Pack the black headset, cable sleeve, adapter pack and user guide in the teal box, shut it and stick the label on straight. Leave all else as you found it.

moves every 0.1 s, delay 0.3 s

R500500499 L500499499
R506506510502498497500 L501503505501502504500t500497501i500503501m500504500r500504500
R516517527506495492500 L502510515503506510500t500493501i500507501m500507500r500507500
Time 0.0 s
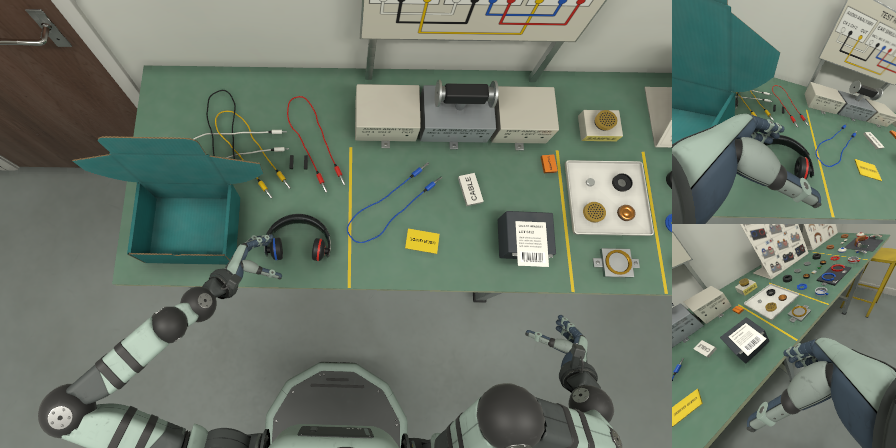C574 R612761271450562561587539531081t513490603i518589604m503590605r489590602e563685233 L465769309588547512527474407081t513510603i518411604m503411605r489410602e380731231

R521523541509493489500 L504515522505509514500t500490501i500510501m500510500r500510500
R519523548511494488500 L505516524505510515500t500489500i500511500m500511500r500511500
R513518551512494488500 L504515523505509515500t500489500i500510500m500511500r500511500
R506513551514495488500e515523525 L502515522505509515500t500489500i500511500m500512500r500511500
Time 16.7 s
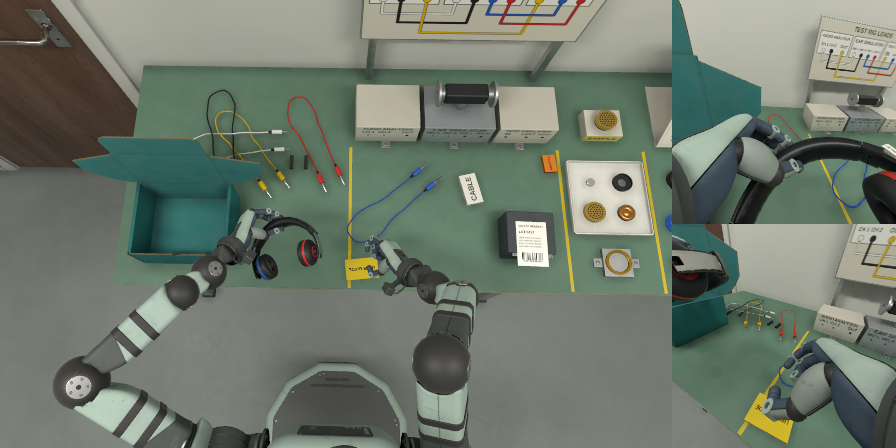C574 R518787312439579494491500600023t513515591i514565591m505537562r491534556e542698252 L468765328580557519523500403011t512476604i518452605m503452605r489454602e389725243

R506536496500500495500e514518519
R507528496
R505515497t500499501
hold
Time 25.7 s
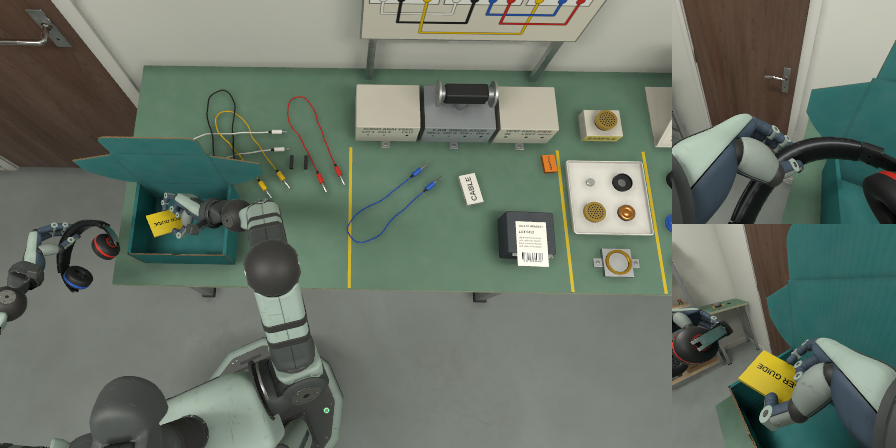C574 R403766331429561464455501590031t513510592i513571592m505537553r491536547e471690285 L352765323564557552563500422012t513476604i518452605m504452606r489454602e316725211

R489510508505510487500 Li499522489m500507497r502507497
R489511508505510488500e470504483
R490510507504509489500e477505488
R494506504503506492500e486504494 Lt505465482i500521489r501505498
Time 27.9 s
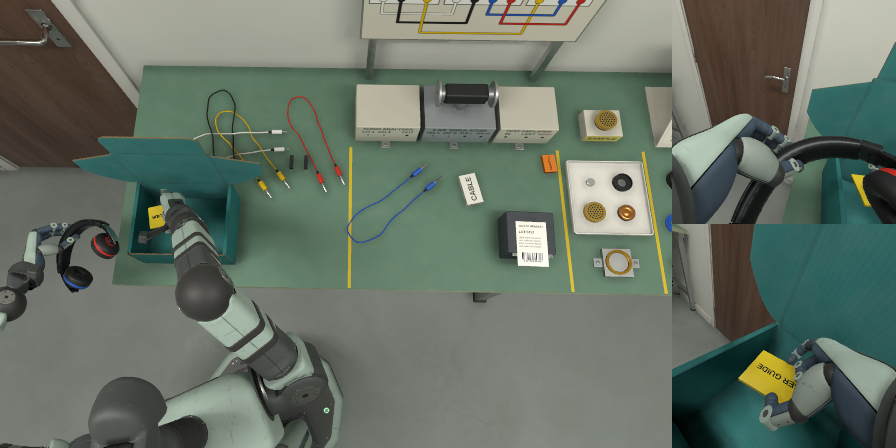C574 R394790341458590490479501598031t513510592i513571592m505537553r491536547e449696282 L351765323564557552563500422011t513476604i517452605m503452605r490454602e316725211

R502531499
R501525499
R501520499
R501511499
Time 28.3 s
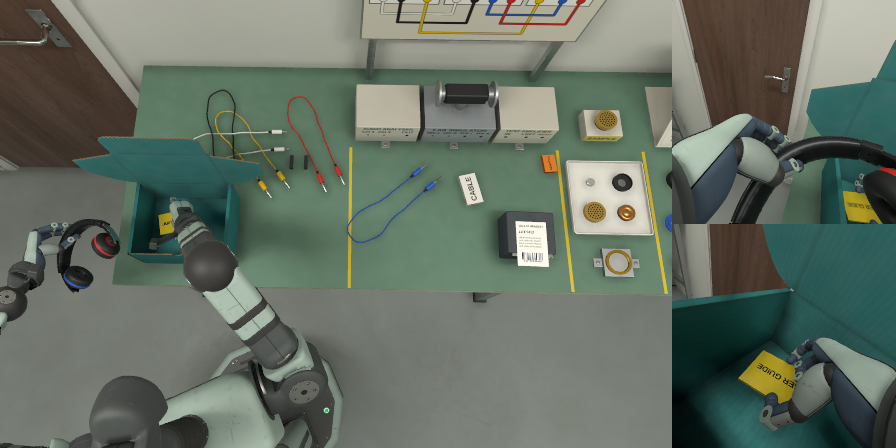C574 R394806341459591491479500598031t513510592i513571592m505537553r491536547e447706292 L351765323564557552563500422011t513476604i517452605m503452605r490454602e316725211

R502504499
hold
hold
Rt500506499i501494499
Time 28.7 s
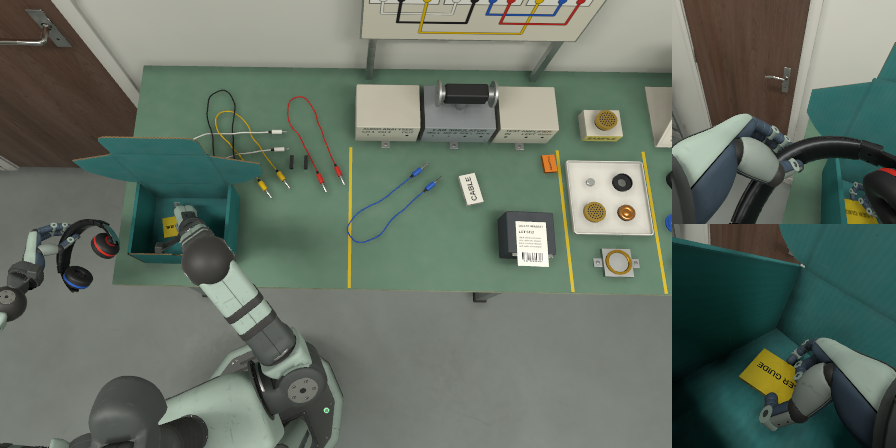C574 R394812341459591491479500598031t513510592i513571592m505537553r491536547e445709294 L351765323564557552563500422011t513476604i517452605m503452605r490454602e316725211

Rt500499500i500499500
Ri500501501
Ri500501502
Rt500499500i500502502
Rt500498501i500502503
Rt500494504i500506506
Rt500493506i500507508m500499504r500499504
Rm500500505
Rt500498502i500507504m500501506r500499504
R500496500i499508502m500500505r500499504
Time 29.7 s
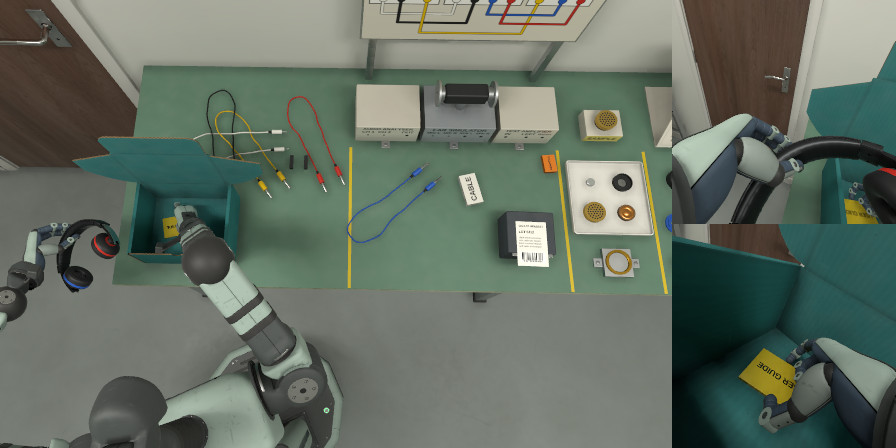C574 R394812341458591491479500598037t513506594i513573597m505537553r491536547e445709294 L351765322564557552563500422011t513476604i517452605m503452605r490454602e316725211

R499482501i499508501m500500504r500499504
R500464501i499503499m500499503
R502450499i500496497m500500502
R502444498i500494496
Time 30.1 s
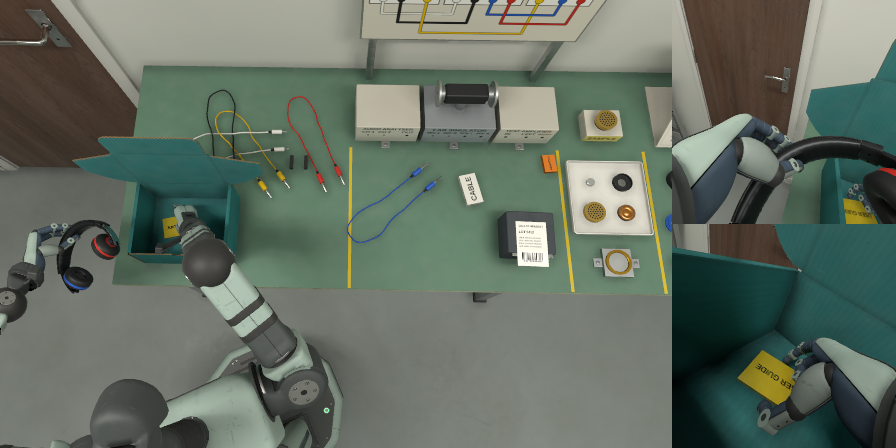C574 R394810341459591491479500598043t513503597i513580603m505537560r491534553e446707293 L351765322564557552563500422011t513476604i517452605m503452605r490454602e316725212

R501444498499500501500
R503448497498500505500
R507457495498501511500
R518463494498502514500
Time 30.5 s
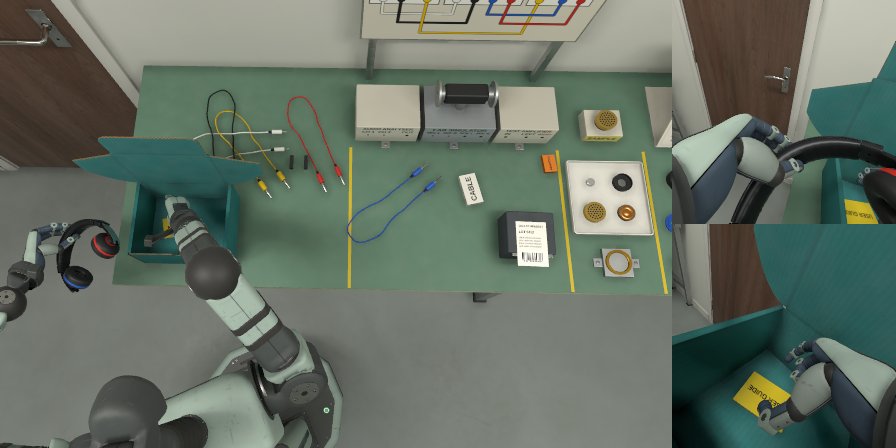C574 R394789341458591491479500598041t513503597i513576600m505537562r491534555e454694283 L351764322564557552563500422011t513476604i517452605m503452605r490454602e316725211

R533467493498503514500
R545469492498503512500
R550470491498504511500
R542475493498503509500
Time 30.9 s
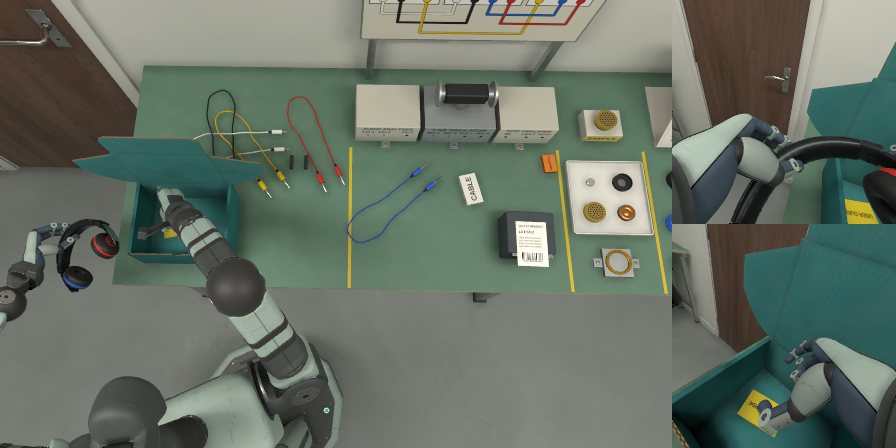C574 R398772339445583490481500598041t513503597i513576599m505537562r491534555e470687279 L351765323564557552563500422011t513476604i517452605m503452605r490454602e316725211

R527485496498502505500
R514494498499501503500e530505504
R509496498499501502500e555522521 Li499522489r500504498
R513493498500501502500e567533525
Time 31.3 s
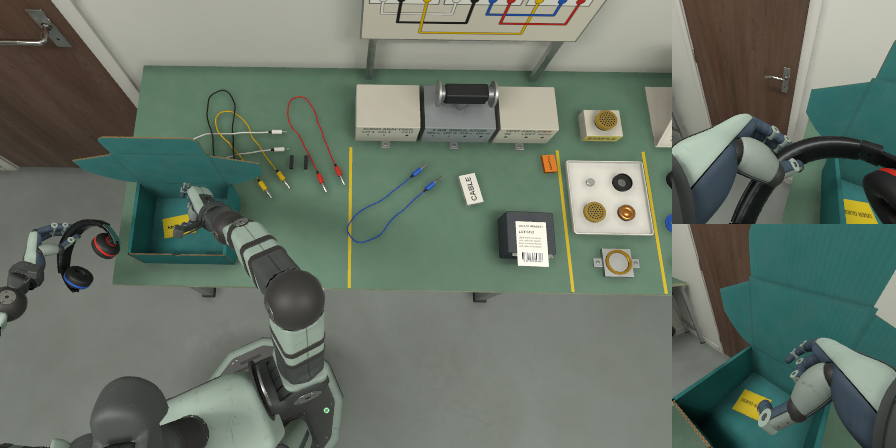C574 R416760336433574490486500599041t513503597i513576599m505537562r491534555e490684273 L352764322564557552563500422011t513476604i517452605m503452605r490454602e316725211

R517491498500501503500e551528515
R516491498500501503500e532520506
R512492497500501502500e528521506
R515492497500502502500e537533510
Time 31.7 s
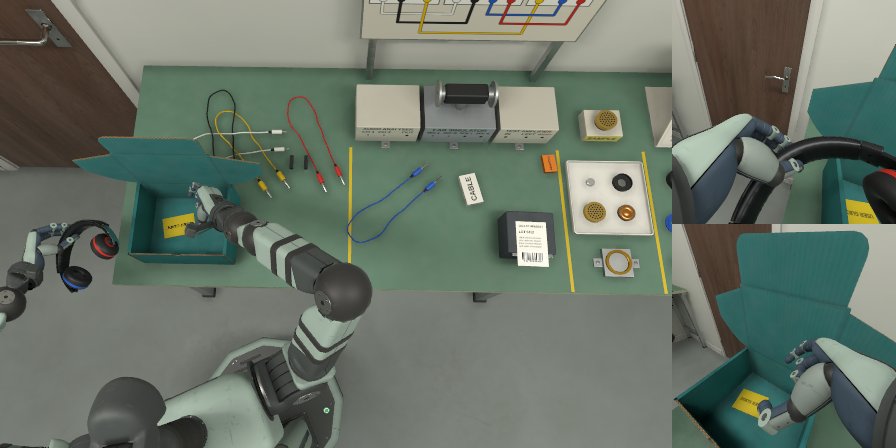C574 R421758335431571491487500599041t513503597i513576599m505537562r491534555e512694280 L351765323564557551563500422011t513476604i517452605m503452605r490454602e316725211

R527489497499504505500e550554511
R539487497499505507500e555571508
R548487497499506508500e549580502
R552489498499507508500e538582497
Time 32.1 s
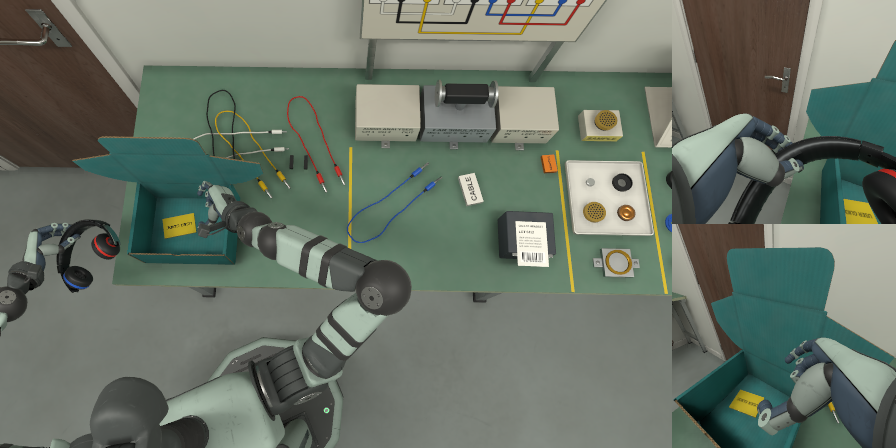C574 R427755335428569492490500599041t513503597i513576599m505537562r491534555e529708283 L351765322564557552563500422011t513476604i517452605m503452605r490454602e316725211

R554493499499509508500
R555497501499510508500
R555500502499510507500e510560484
R556504502498511507500e507551478
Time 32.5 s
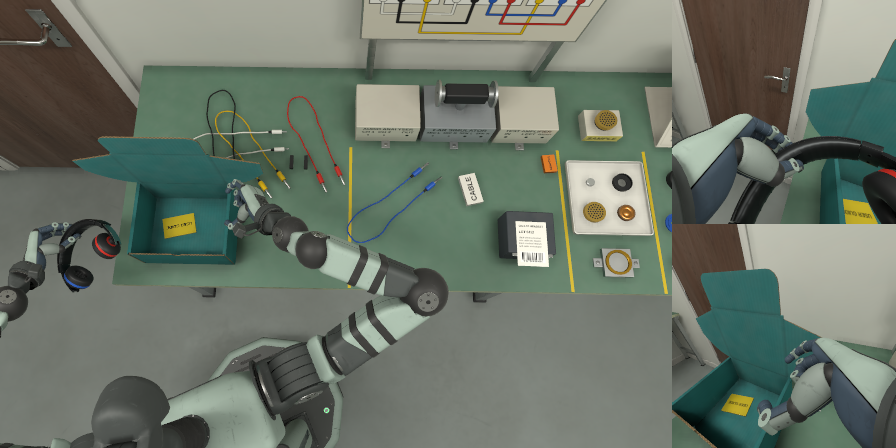C574 R447749334419559498499501600041t513503597i513576599m505537562r491534555e546742282 L352764323564557552563500422011t513476604i517452605m503452605r490454602e316725211

R557506503498512506500e507540472
R557506503499512506500e506532468
R557502502499513505500e506520468
R555497499498513504500e506508470
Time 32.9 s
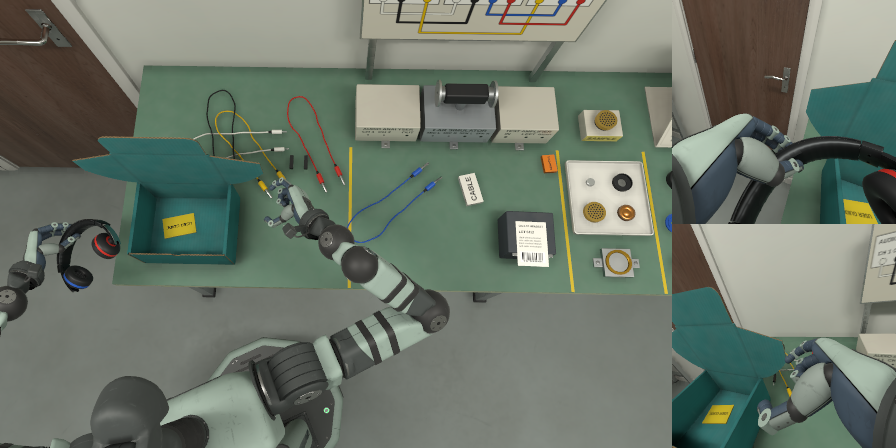C574 R470750336414549510514504599041t513503597i513576599m505537562r491534555e550766273 L352765323564557551563500422011t513476604i517452605m503452605r490454602e316725211

R552489495497514501500e507493477
R550483492496516498500e508482481
R547488493495517496500e508477481
R546498497494517494500e507478479
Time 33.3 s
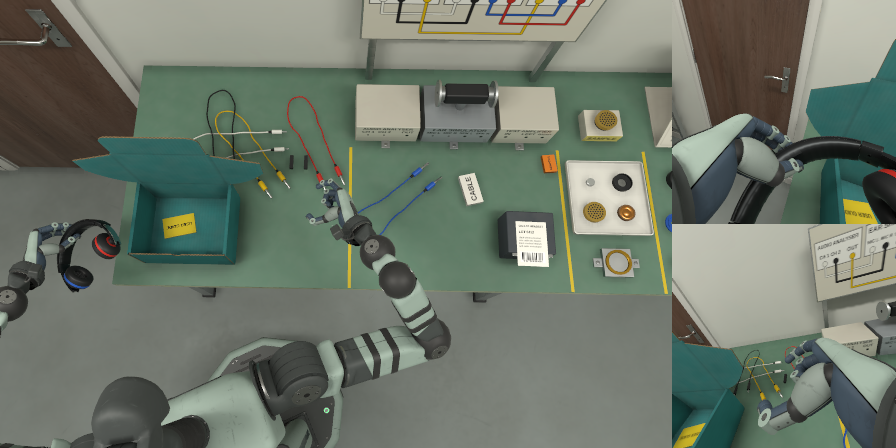C574 R494751337414544525531508595041t513503597i513576599m505537562r491534555e553770261 L352764323564557552563500422011t513476604i517452605m503452605r490454602e316725212

R545512504494517493500e505480476
R544522509494516493500e504481472
R543528511494516492500e503478474
R543530512494517492500e502475479
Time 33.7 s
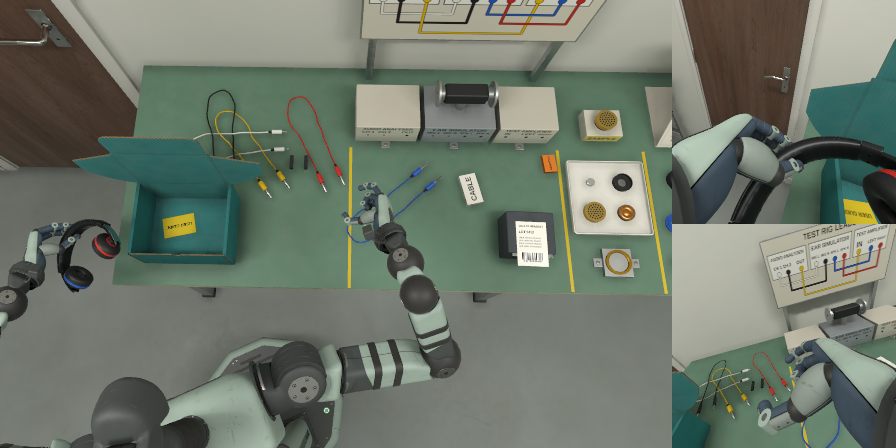C574 R514748336424551541554513583041t513503597i513576599m505537562r491534555e555762252 L352765323564557552563500422011t513476604i517452605m503452605r490454602e316725212

R543529512494517492500e501480490
R544530512494517492500e500487499
R544531512494517492500
R543531513494517492500
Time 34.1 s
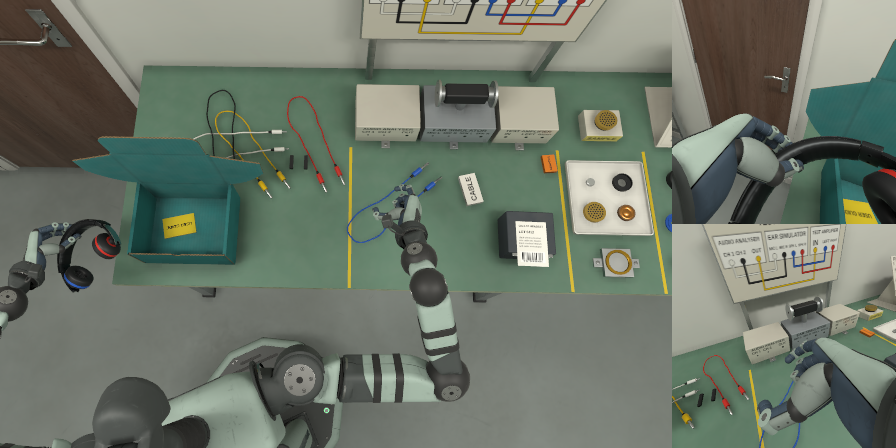C574 R533760342442563551573513567041t513503597i513576599m505537562r491534555e556753243 L352764323564557552563500422011t513476604i517452605m503452605r490454602e317725212

R543530513494517492500
R543530513494517492500
R543530513493518492500
R541530513494517492500
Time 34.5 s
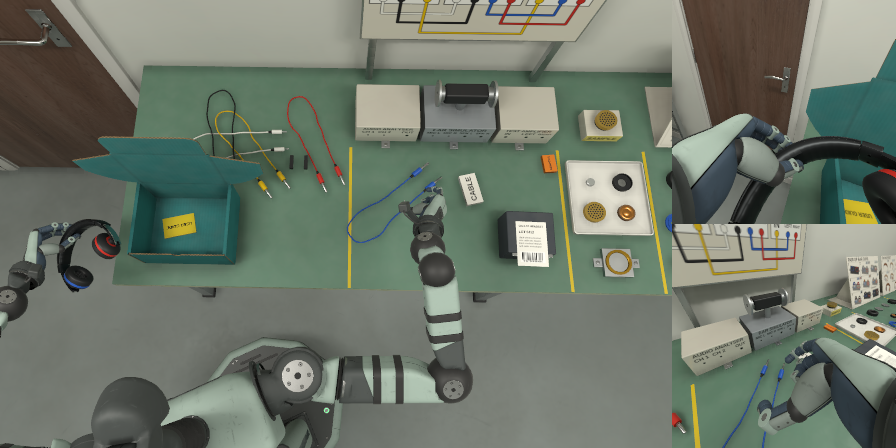C574 R552774348462573557588509547041t513503597i513576599m505537562r491534555e556750247 L352765323564557552563500422011t513476604i517452605m503452605r490454602e316725212

R528520508496511495500
R512508502498505498500
R501500499
hold
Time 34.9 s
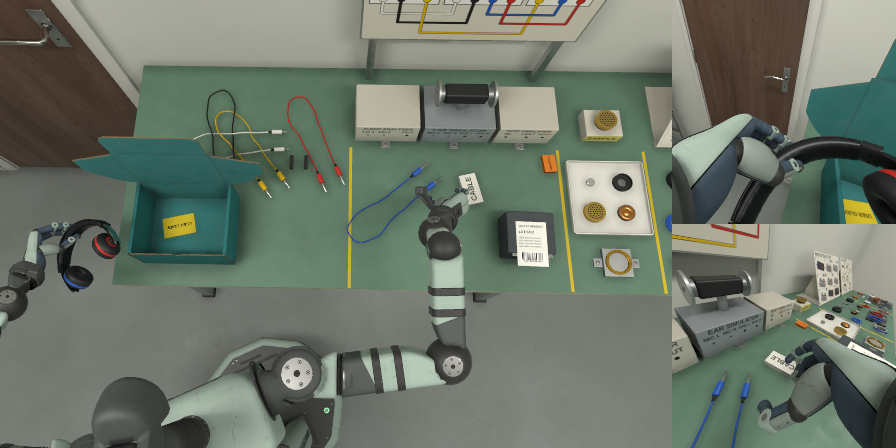C574 R571787354484582556597502524041t513503597i513576599m505537562r491534555e556749255 L352765323564557552563500422011t513476604i517452605m503452605r490454602e316725212

hold
hold
R499499500
R498498500
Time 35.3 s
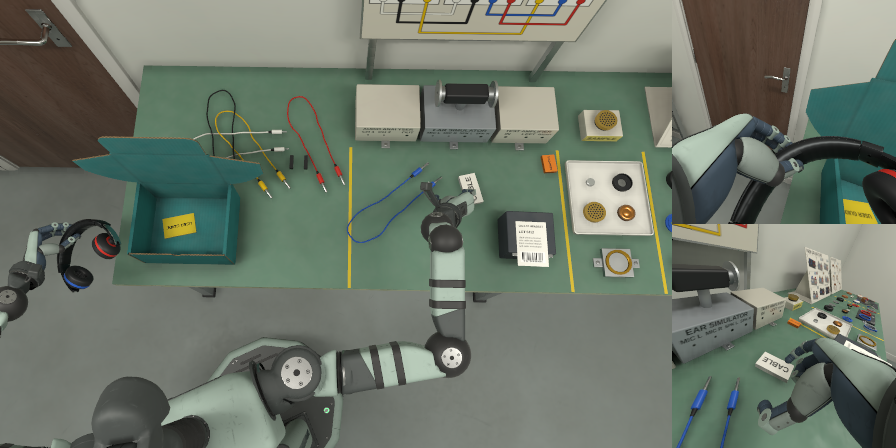C574 R572788354486582555598502522041t513503597i513576599m505537562r491534555e556749256 L352764322564557552563500422011t513476604i517452605m503452605r490454602e316725212

hold
R498499499
hold
hold
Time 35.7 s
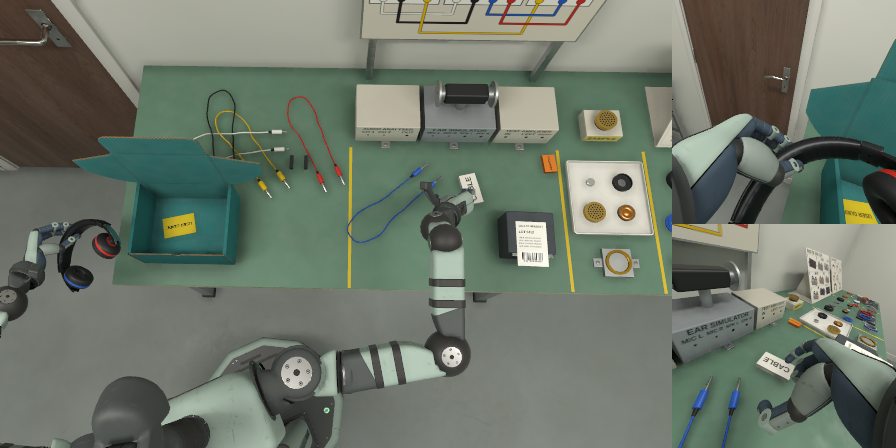C574 R572787355486582555598502522041t513503597i513576599m505537562r491534555e556749256 L352765323564557552563500422011t513476604i517452605m503452605r490454602e316725212

hold
Rt500498502i500503502
Rt501494505i500507505
Rt500490506i500511505
Rt501489504i500509503
Rt500494502
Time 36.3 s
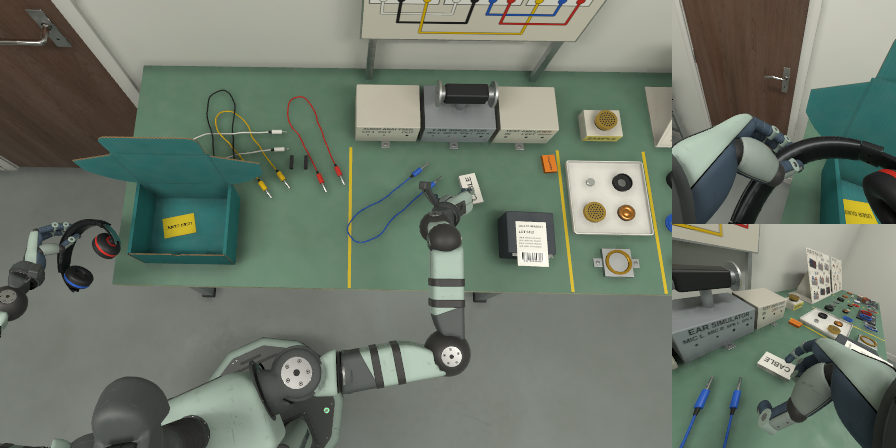C574 R571788355486582555598502522045t513501599i512579601m505537562r491534555e556749257 L352765323564557552563500422011t513476604i517452605m503452605r490454602e316725212

Rt500497500i501502500
Rt499499500
hold
Lt504466483i499522488m501508496r500503499
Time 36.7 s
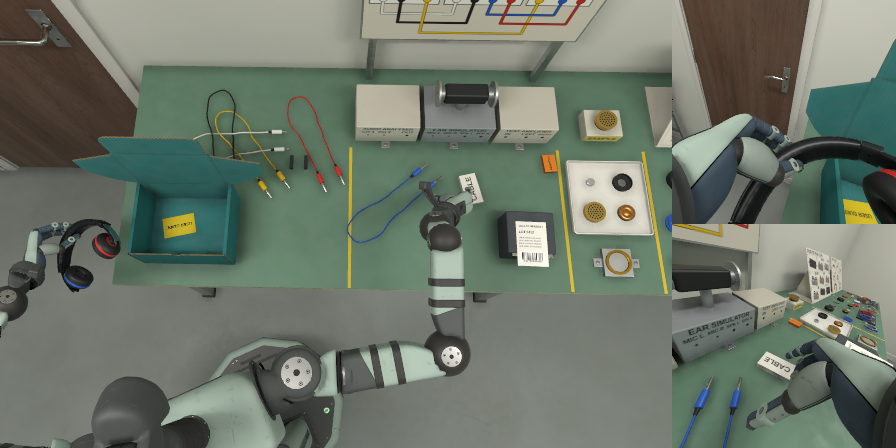C574 R571788355486582555598502522061t513490603i513589604m505537562r491534555e556749257 L352765323564557552563500422011t513476604i517452605m503452605r490454602e316725212

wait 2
R520508500t500503501i499493502
R539518501501500499500t500507501i499490501 Lt505465483m499507497r501505498
R545525503t500510501
R540527506t500511500i500495500
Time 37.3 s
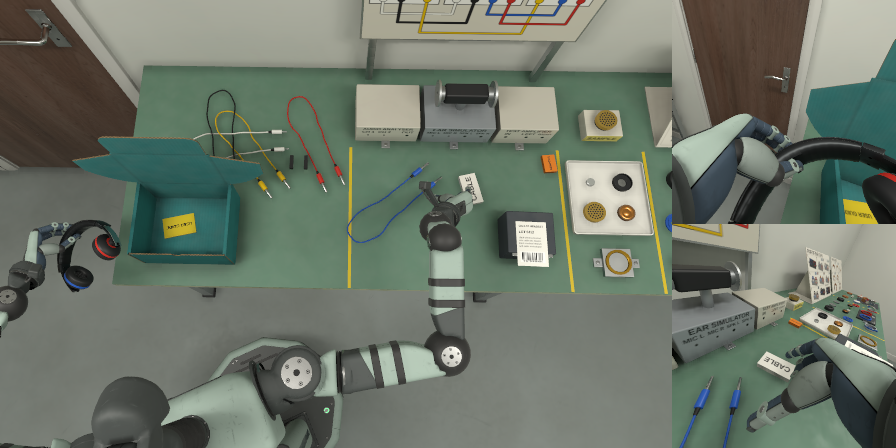C574 R572788355486582555597502522061t513489603i513589604m505537562r491534555e556749256 L352765323564557552563500422011t512476604i517453605m505452605r489453603e316725212

R532528509t499504500i500495500
R525527510t499504500
R514516507t500504500i500493500
R505505501t500502500i500499500
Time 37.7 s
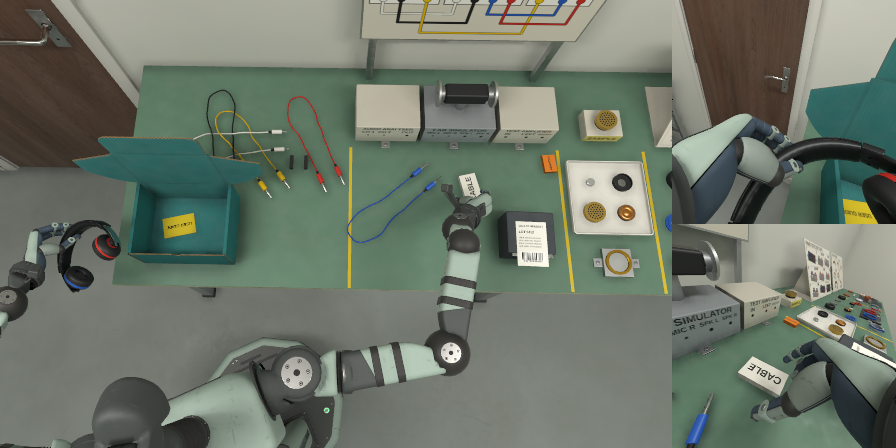C574 R589799357486582555598501522045t513501604i512579605m505537562r491534555e555750259 L352764323564557552563500422011t512476604i517453605m503452605r490453603e316725212

Rt500501500
R500498498
hold
R499500501
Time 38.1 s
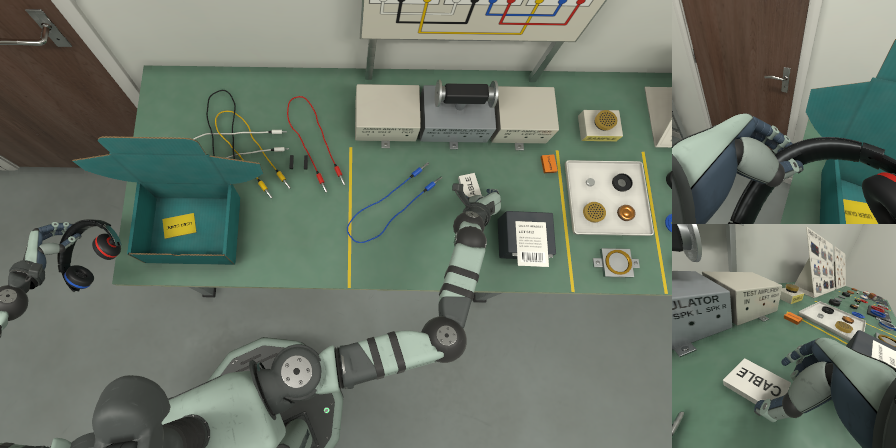C574 R594805360487582556598501522039t512504604i512573605m505537562r491534555e554751262 L352765323564557551563500422011t512476604i517453605m503452605r490453602e316725211

R497502506500501501500
R495505511
R494507513500501500500
R496508510
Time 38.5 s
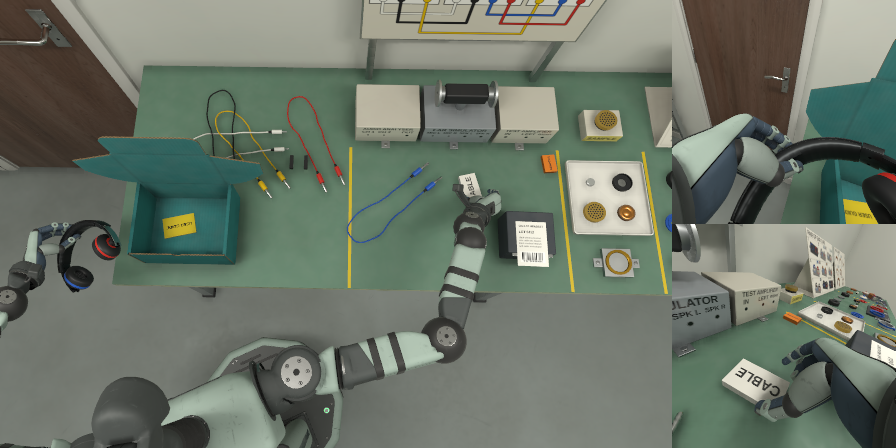C574 R594805360487582556598501522040t512504605i512575605m505537562r491534555e554751264 L352765323564557552563500422011t512476604i517453605m503452605r490453602e316725212

R498508505501501500500
R499508501
R500505498
hold
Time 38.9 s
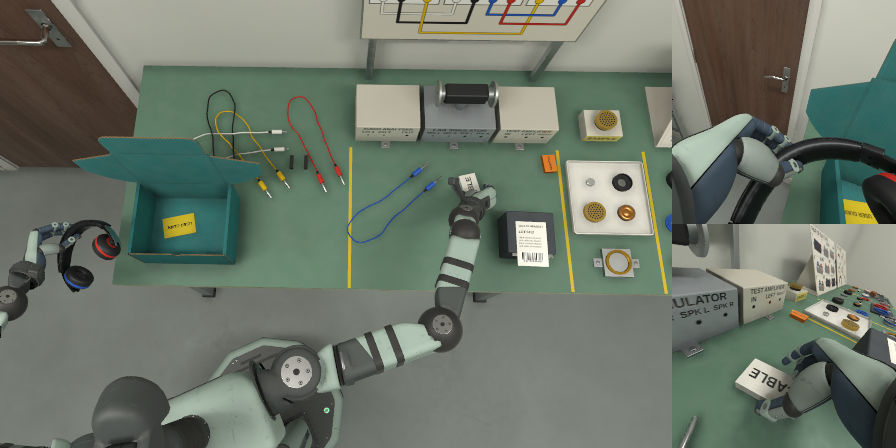C574 R593808366487582556598501521040t512504605i512575605m505537562r491534555e553752269 L352765323564557551563500422011t512476604i517453605m503452605r490453602e316725212

hold
hold
hold
hold
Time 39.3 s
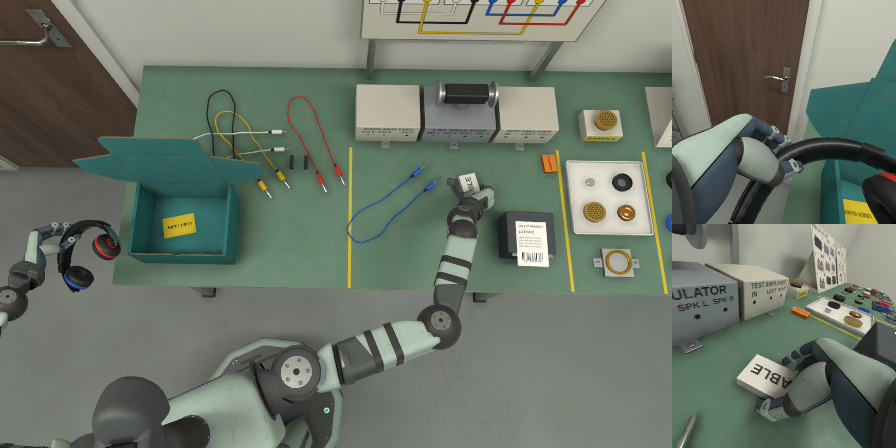C574 R593811366487582556598502520040t512504605i512575605m505537562r491534555e553752269 L352765323564557552563500422011t512476604i517453605m503452605r490453602e316725211

hold
R500498498
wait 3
Rt500502500i500496500
Rt500504500i500495500
Ri500495500
Rt500504500i500495500
Rt500503500i500495500
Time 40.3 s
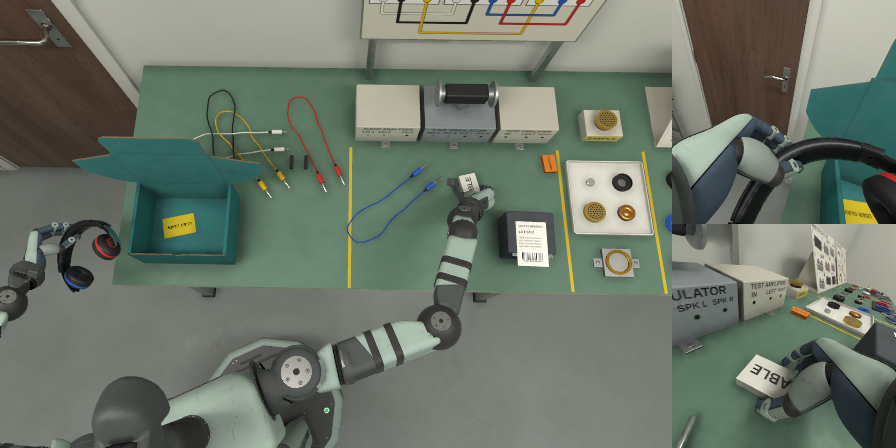C574 R593810366487582556598502520037t512505605i512572605m505537562r491534555e553752269 L352765323564557552563500422011t512476604i517453605m503452605r490453602e316725212

Rt500503500i500495500
Rt500504500i500495500
Rt500504500i500495500
Rt500501500i500499500
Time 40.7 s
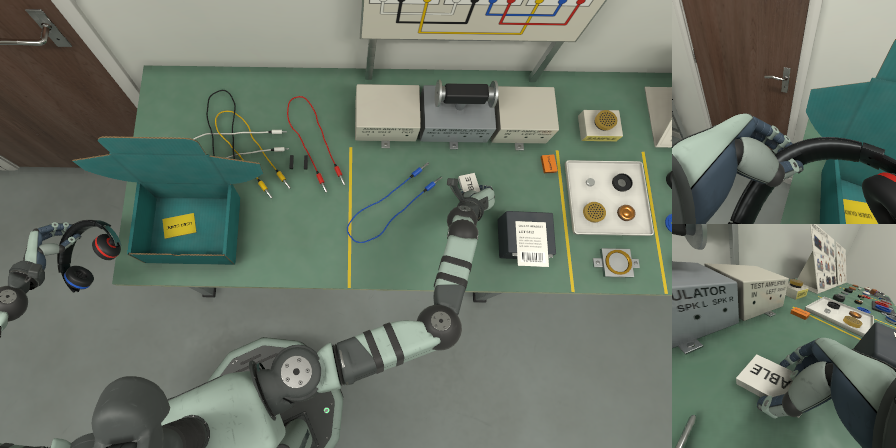C574 R593810366487582556598502520030t512509605i512566605m505537562r491534555e553752269 L352765323564557552563500422011t512476604i517453605m503452605r490453602e316725212

Rt501507499i501493499m500500499
Rt501514498i501487497m500500497r500500498 Lt506465483i499521489r500504498
Rt501518497i502483496
R499490499m500500497r500500498
R499476499t501518497i502482496m500500497r500500498
R492469499500499500500r500500498
R479472499501497501500m500500497r500500498
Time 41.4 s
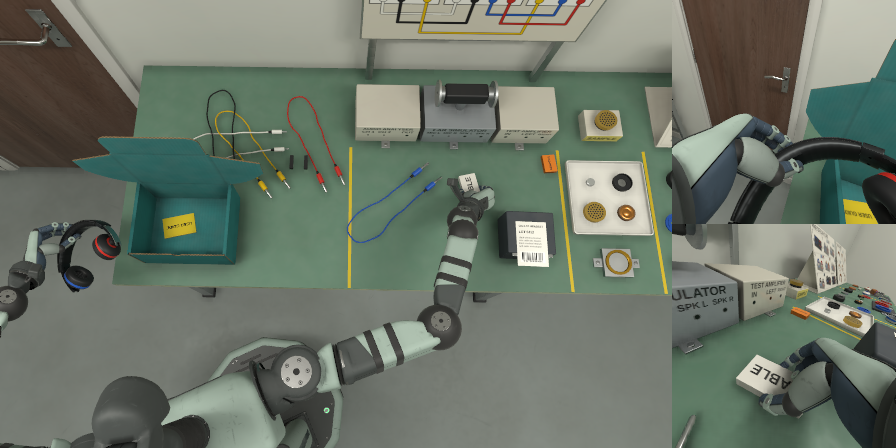C574 R593809366487581556598502520026t512511604i512563605m505537559r491534553e553752269 L352765323564557552563500422011t512476604i518453605m503452605r489453602e316725212

R464479499502495501500r500500498
R452487498504493502500e505496485
R444491499504492502500m500500498r500501498
R443493499504491502500
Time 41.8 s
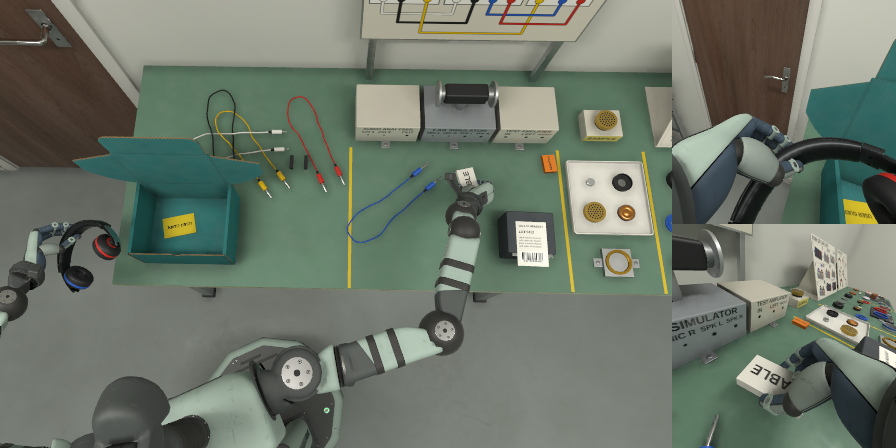C574 R585799366484581557597502524026t512511604i512563605m505537556r491534551e554752265 L352765323564557552563500422011t512476604i518453605m503452605r489453602e316725211

R443493499504491502500
R443494498504491502500m500501498r500501498
R442493499504492503500
R442493499504492503500
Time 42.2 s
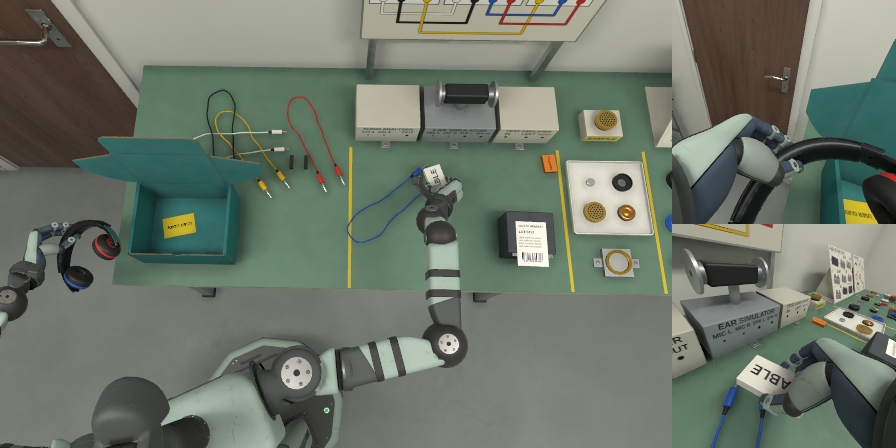C574 R561796366475577559593503535026t512511604i512563605m506537554r491535549e555751260 L352765323564557552563500422011t512476604i518453605m503452605r489453602e316725212

R442493499504491502500
R443493499504491502500
R442493499505491502500
R442493499505491502500
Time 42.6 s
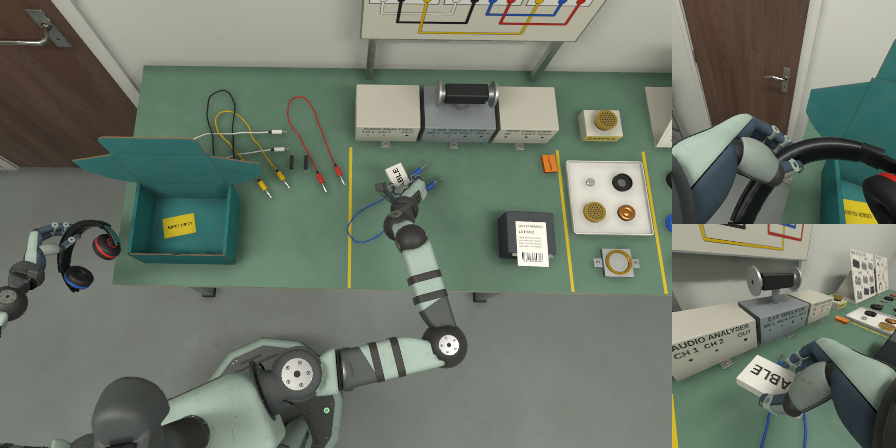C574 R534793365465572560588503548027t512511604i512563605m505538552r491536547e555752261 L352765323564557552563500422011t512476604i518453605m503452605r489453602e316725212

R443493499504491502500
R444493499504491503500
R447492497504490503500
R452491494503489502500
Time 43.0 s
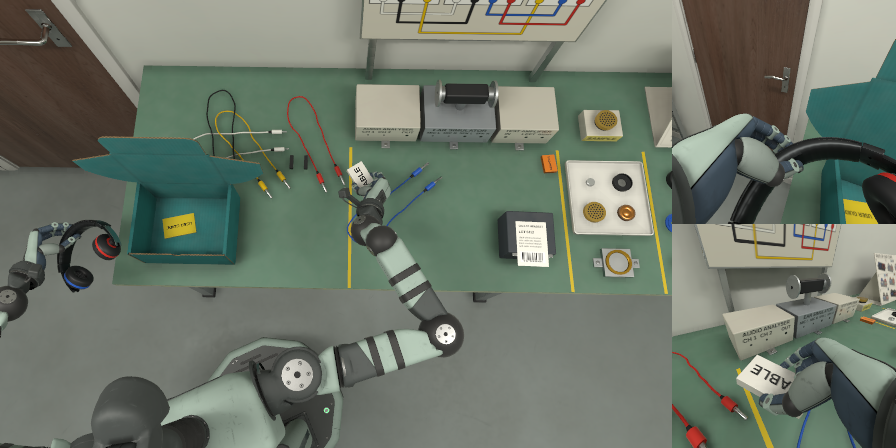C574 R513790365457567560582502557027t512511604i512563605m505538552r491536547e553752268 L352765323564557552563500422011t512476604i518453605m503452605r489453602e316725212

R461490490503488501500
R470489486503486501500
R479488481502484501500
R487486477501483501500t500518497e509498477
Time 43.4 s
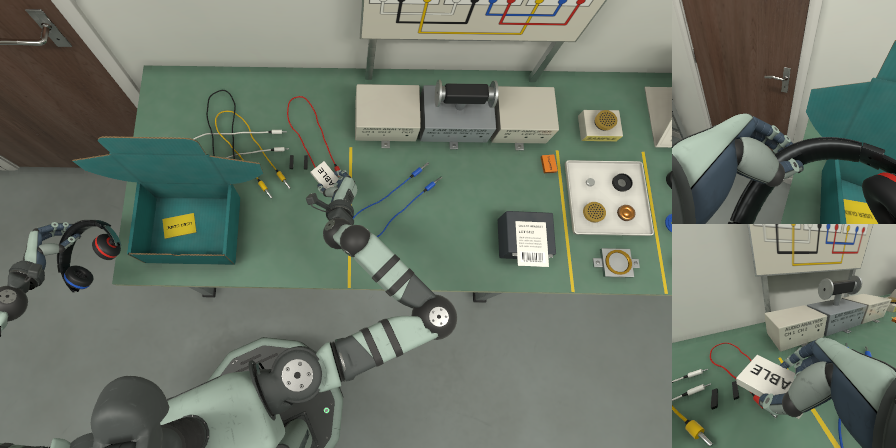C574 R492787363446563555572501569027t512511604i512563605m505538552r491536547e551752275 L352765323564557552563500422011t512476604i518453605m503452605r489453602e316725211

R491485476500482500500
R491486476500481500500
R486486478500482499500
R479489481500483498500
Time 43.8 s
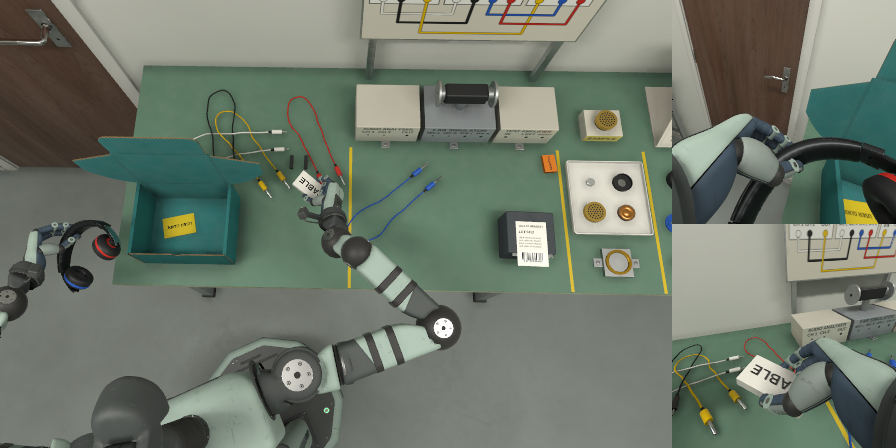C574 R485782354434562542554500584027t512511604i512563605m505538552r491536547e554752266 L352765323564557552563500422011t512476604i518453605m503452605r489453602e316725211

R469491485500485497500
R459493489499487496500
R452495493499488495500
R446496495500489494500
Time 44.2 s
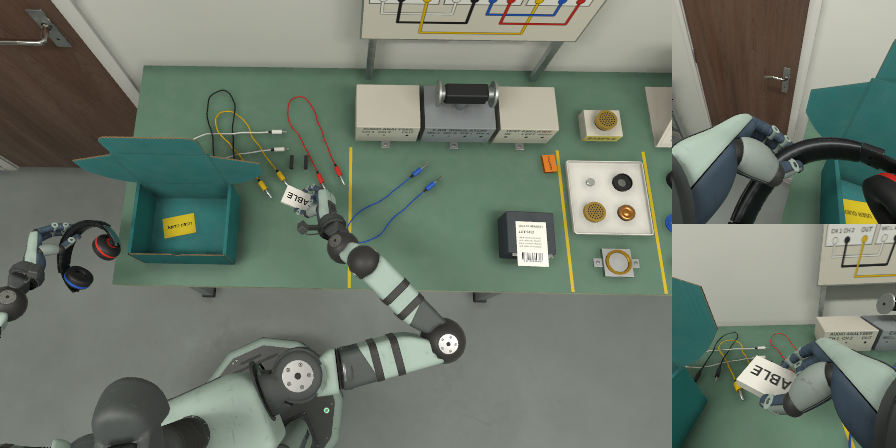C574 R476777346427564525532499595027t511511604i512563605m505538552r491536547e554752265 L352764323564557552563500422011t512476604i518453605m503452605r489453602e317725212

R443496496500490494500
R441496496499490494500
R442496496499490494500
R442497496500490494500
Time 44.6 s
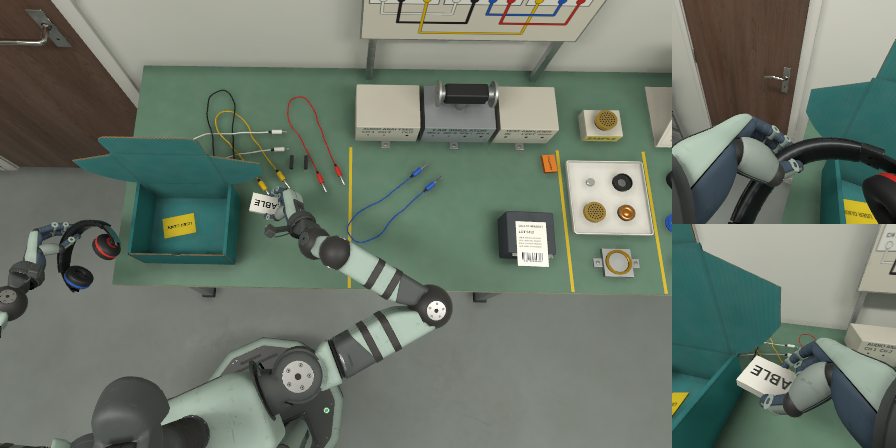C574 R451776343430571511514498599027t511511604i512563605m505538552r491536547e545750286 L352765323564557552563500422011t512476604i518453605m503452605r489453602e317725212

R442497496500490494500
R441497496500490494500e444489538
R441496496500490494500e442491532
R441497496500490494500e440492526
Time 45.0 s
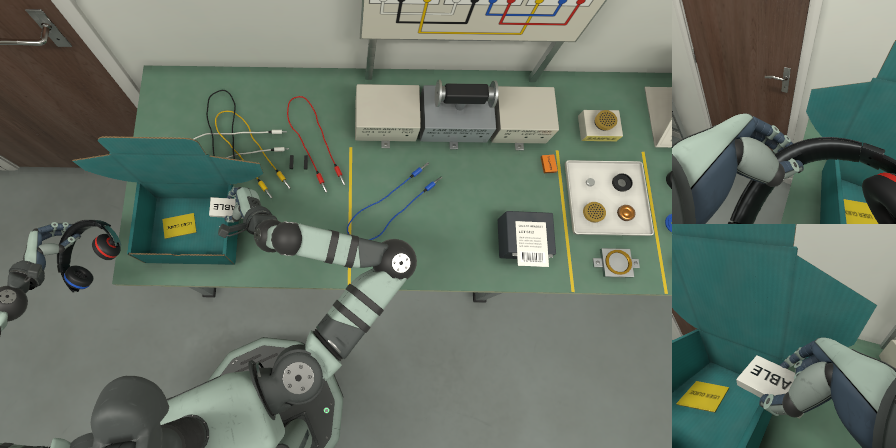C574 R430775342435576502501498600027t511511604i512563605m505538552r491536547e525744306 L352765323564557552563500422011t512476604i518453605m503452605r489453602e316725211

R442496497500490494500
R442496496499490494500
R455497496500492496500
R478498497
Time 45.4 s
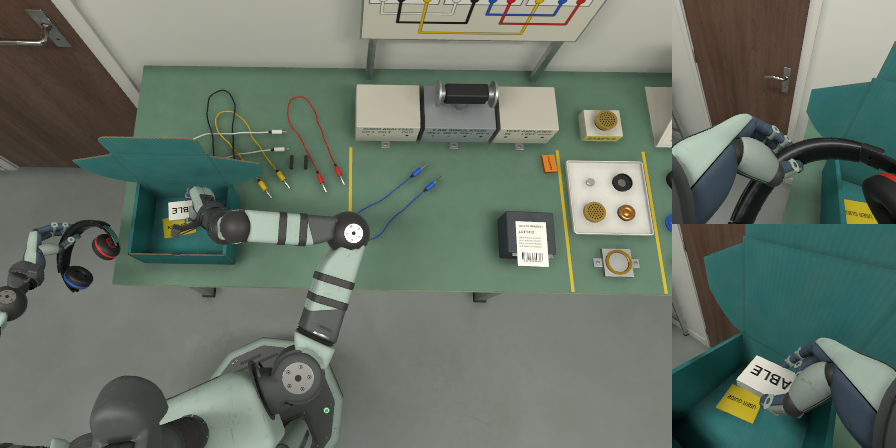C574 R405774341443582493486499599027t511511604i512563605m505538552r491536547e501740317 L351765323564557552563500422011t512476604i518453605m503452605r489453602e316725211

hold
hold
hold
hold
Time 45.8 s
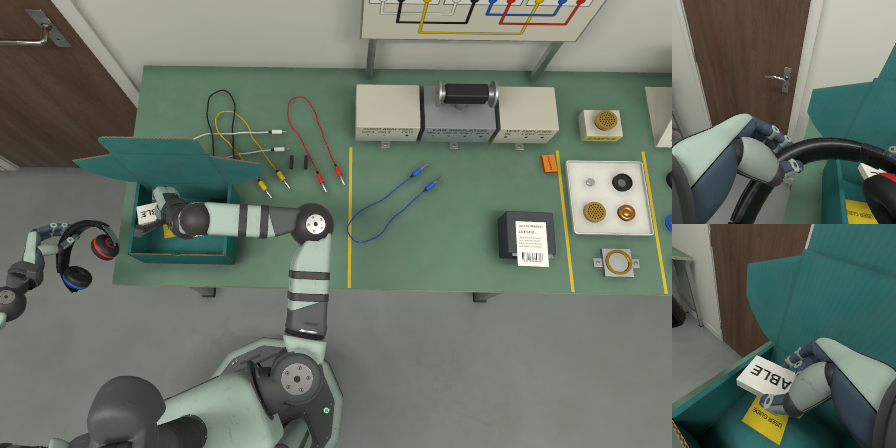C574 R393773340447584489479500598027t511511604i512563605m505538552r491536547e489737319 L351765322564557552563500422011t512476604i518453605m503452605r489453602e316725211

hold
R501501500
hold
hold
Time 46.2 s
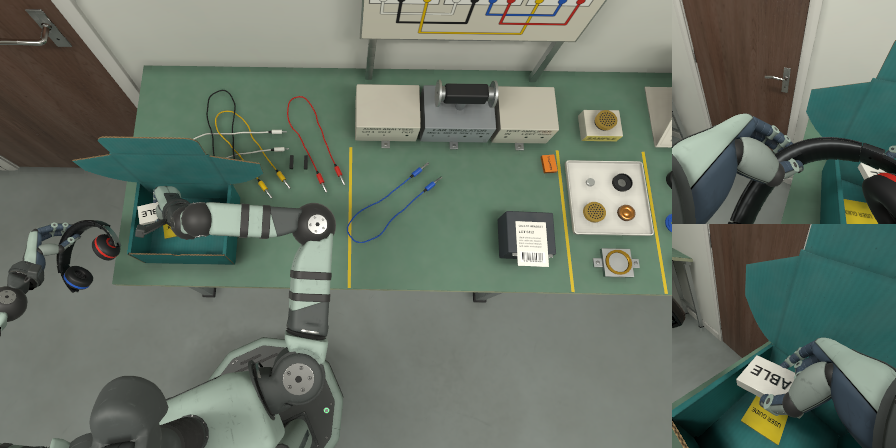C574 R393773340447584489479500598027t511511604i512563605m505538552r491536547e489737319 L351765323564557552563500422011t512476604i518453605m503452605r489453602e316725211

R502499499
hold
R501501499500500499500
R501514501501500494500
R501529502502500490500
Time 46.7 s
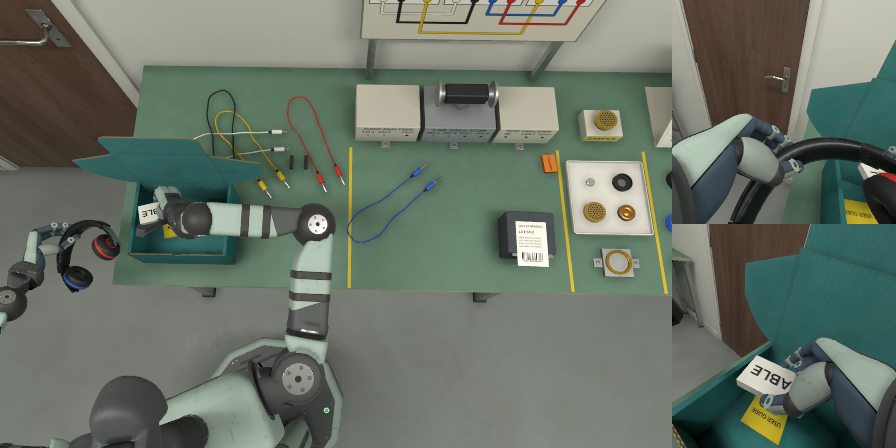C574 R394774340447584489479500598027t511511604i512563605m505538552r491536547e490738319 L351765323564557552563500422011t512476604i518453605m503452605r489453602e316725211

R501538502502500490500e487506502
R501540501501500493500e491510502
R501540500
R502539499 Lt507465482m501508496
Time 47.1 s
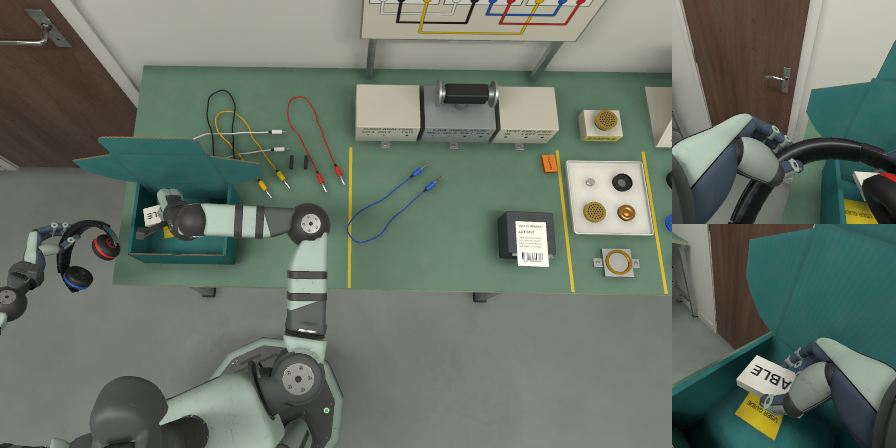C574 R394784341456589490479500598027t511511604i512563605m505538552r491536547e485739319 L351765323564557552563500422011t512476604i518453605m503452605r489453602e316725211

R502533499
R502528499
R501523499
R501519499
